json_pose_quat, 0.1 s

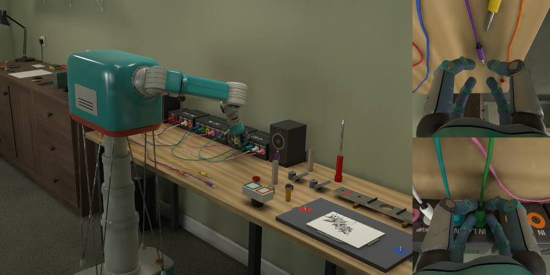R 555 -200 797, 35 1 -94, 63 73 24, 23, tips 0 -17 121, 17 0 122, 0 20 123, -19 0 123. L 237 336 820, 1 30 -95, -74 -64 -22, 28, tips 0 21 123, 21 0 123, 0 -21 123, -21 0 123. Base. Camera -1074 -1942 1611, 60 74 -31, 78 -63 0
{"right": {"position": [0.555, -0.200, 0.797], "rotation": [0.165, 0.358, 0.916, 0.068], "gripper": 0.023, "thumb": [0.000, -0.017, 0.121], "index": [0.017, 0.000, 0.122], "middle": [0.000, 0.020, 0.123], "ring": [-0.019, 0.000, 0.123]}, "left": {"position": [0.237, 0.336, 0.820], "rotation": [0.144, -0.904, 0.398, 0.055], "gripper": 0.028, "thumb": [0.000, 0.021, 0.123], "index": [0.021, 0.000, 0.123], "middle": [0.000, -0.021, 0.123], "ring": [-0.021, 0.000, 0.123]}, "base": [0.000, 0.000, 0.000]}

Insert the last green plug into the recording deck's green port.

{"right": {"position": [0.554, -0.200, 0.798], "rotation": [0.166, 0.357, 0.917, 0.069], "gripper": 0.022, "thumb": [0.000, -0.016, 0.121], "ring": [-0.021, 0.000, 0.123]}, "left": {"gripper": 0.029}}
